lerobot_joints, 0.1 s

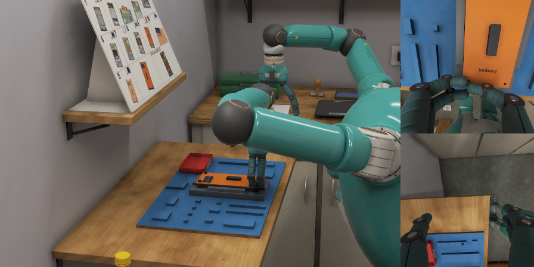R joints -19 116 67 115 -62 97 45, 377 -335 1030, 1 -1 -100, -100 0 -1, 126, tips 0 -75 146, 12 74 147, -12 74 147. L joints 125 59 -78 129 -73 87 7, 352 86 942, 0 6 -100, 0 -100 -6, 0, tips 0 8 128, 12 -9 130, -12 -4 128. Torso joints 393. Base. Camera 89 1681 1602, 24 -92 -30, -97 -25 -2
{"right_j1.pos": -18.6, "right_j2.pos": 116.2, "right_j3.pos": 66.8, "right_j4.pos": 115.0, "right_j5.pos": -62.4, "right_j6.pos": 97.4, "right_j7.pos": 44.7, "right_grip.pos": 100, "right_thumb_x.pos": 0.0, "right_thumb_y.pos": -74.9, "right_thumb_z.pos": 145.6, "right_index_x.pos": 11.5, "right_index_y.pos": 73.7, "right_index_z.pos": 146.7, "right_middle_x.pos": -11.5, "right_middle_y.pos": 73.7, "right_middle_z.pos": 146.7, "left_j1.pos": 125.5, "left_j2.pos": 58.8, "left_j3.pos": -78.0, "left_j4.pos": 129.0, "left_j5.pos": -72.7, "left_j6.pos": 87.2, "left_j7.pos": 7.3, "left_grip.pos": 0, "left_thumb_x.pos": 0.0, "left_thumb_y.pos": 8.5, "left_thumb_z.pos": 127.9, "left_index_x.pos": 11.5, "left_index_y.pos": -9.0, "left_index_z.pos": 129.8, "left_middle_x.pos": -11.5, "left_middle_y.pos": -4.1, "left_middle_z.pos": 128.4, "t1.pos": 393.3, "forward.pos": 0.0, "left.pos": 0.0, "turn_left.pos": 0.0}

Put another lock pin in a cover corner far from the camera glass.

{"right_j1.pos": -18.6, "right_j2.pos": 116.2, "right_j3.pos": 66.8, "right_j4.pos": 114.9, "right_j5.pos": -62.4, "right_j6.pos": 97.4, "right_j7.pos": 44.7, "right_grip.pos": 100, "right_thumb_x.pos": 0.0, "right_thumb_y.pos": -74.9, "right_thumb_z.pos": 145.6, "right_index_x.pos": 11.5, "right_index_y.pos": 73.6, "right_index_z.pos": 146.8, "right_middle_x.pos": -11.5, "right_middle_y.pos": 73.6, "right_middle_z.pos": 146.8, "left_j1.pos": 125.2, "left_j2.pos": 58.8, "left_j3.pos": -78.2, "left_j4.pos": 129.0, "left_j5.pos": -73.1, "left_j6.pos": 87.1, "left_j7.pos": 7.2, "left_grip.pos": 0, "left_thumb_x.pos": 0.0, "left_thumb_y.pos": 4.5, "left_thumb_z.pos": 126.9, "left_index_x.pos": 11.5, "left_index_y.pos": -4.0, "left_index_z.pos": 128.1, "left_middle_x.pos": -11.5, "left_middle_y.pos": -3.4, "left_middle_z.pos": 127.8, "t1.pos": 393.2, "forward.pos": 0.0, "left.pos": 0.0, "turn_left.pos": 0.0}
